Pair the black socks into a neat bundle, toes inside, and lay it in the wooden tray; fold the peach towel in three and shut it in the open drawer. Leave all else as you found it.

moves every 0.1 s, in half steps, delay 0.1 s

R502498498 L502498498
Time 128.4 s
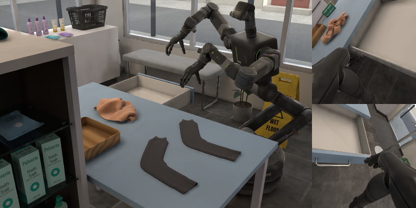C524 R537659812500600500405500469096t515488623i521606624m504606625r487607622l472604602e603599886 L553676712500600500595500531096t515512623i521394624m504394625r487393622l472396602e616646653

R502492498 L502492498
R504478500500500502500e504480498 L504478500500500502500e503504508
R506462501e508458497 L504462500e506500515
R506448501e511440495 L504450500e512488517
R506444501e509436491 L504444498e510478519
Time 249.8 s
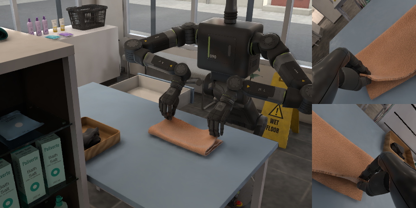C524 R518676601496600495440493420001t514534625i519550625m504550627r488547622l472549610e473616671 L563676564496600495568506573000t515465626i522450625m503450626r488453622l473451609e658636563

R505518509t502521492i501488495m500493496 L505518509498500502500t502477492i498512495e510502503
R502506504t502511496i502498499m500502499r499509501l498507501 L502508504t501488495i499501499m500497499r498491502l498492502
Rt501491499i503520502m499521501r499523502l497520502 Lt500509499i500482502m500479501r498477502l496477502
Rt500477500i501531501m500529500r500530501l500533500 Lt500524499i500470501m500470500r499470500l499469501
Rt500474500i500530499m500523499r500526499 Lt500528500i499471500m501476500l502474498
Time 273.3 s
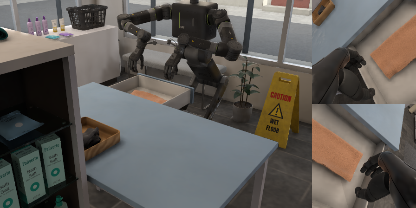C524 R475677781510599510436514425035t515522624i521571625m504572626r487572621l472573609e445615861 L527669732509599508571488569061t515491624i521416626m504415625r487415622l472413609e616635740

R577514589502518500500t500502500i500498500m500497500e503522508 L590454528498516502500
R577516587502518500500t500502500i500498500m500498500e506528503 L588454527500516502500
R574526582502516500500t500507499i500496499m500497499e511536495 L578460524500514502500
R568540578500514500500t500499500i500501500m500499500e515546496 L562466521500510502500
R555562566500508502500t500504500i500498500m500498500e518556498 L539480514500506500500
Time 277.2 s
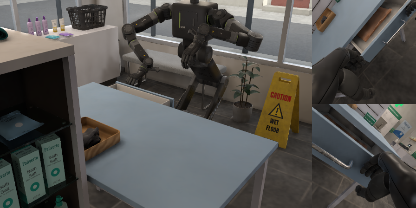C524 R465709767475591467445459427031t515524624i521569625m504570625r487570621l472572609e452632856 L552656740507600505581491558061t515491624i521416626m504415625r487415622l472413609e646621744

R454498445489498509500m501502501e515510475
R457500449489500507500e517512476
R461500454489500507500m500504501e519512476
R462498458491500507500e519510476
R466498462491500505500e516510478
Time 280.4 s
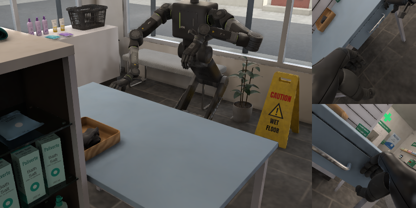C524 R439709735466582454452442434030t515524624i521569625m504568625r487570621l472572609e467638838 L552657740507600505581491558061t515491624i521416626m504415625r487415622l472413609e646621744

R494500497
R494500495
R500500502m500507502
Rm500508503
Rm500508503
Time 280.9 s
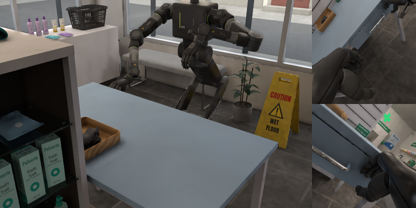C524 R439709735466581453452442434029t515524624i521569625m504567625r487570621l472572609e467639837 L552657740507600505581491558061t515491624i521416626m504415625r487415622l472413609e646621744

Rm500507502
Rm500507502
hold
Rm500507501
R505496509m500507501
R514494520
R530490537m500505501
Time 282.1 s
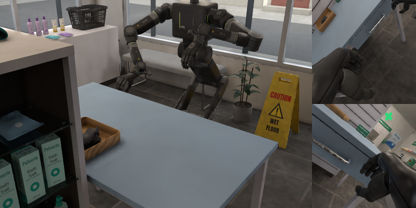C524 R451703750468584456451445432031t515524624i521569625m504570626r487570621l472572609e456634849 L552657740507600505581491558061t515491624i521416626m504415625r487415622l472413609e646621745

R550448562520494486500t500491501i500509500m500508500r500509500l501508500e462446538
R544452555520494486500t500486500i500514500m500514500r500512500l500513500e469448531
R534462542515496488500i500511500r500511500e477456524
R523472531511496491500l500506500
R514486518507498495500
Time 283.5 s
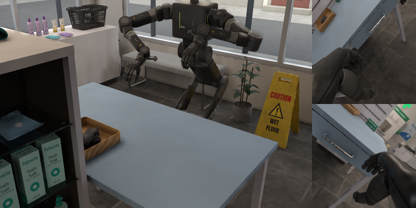C524 R463691765480593469449463422060t515509624i521584625m504584626r487584622l472586609e447620859 L552657740507600505581491558061t515491624i521416626m504415625r487415622l472413609e646621744

hold
hold
hold
hold
hold
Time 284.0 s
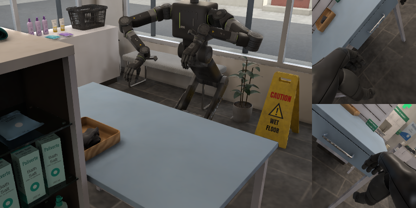C524 R464691765480593469449463422060t515509624i521584625m504584626r487584622l472586609e447620859 L552657740507600505581491558061t515491624i521416626m504415625r487415622l472413609e646621744

hold
hold
hold
hold
hold
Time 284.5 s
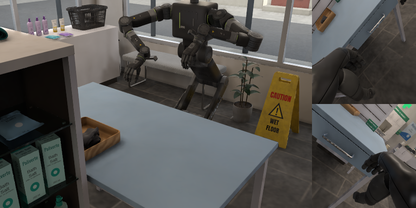C524 R464691765480593469449463422060t515509624i521584625m504584626r487584622l472586609e447620859 L552657740507600505581491558061t515491624i521416626m504415625r487415622l472413609e646621744

done
